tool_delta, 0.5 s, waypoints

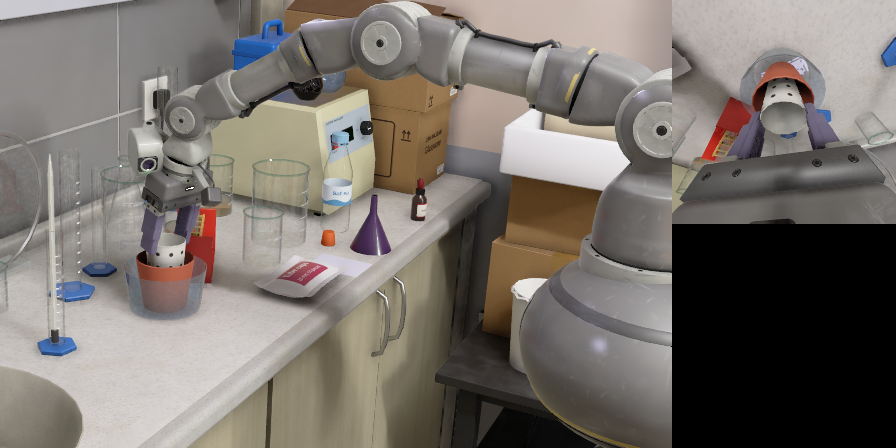R -232 579 1555, -21 96 18, -65 0 -76, 57. Camera 695, 2 33 94, 100 -6 0

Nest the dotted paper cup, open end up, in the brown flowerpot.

R503500512499500500520
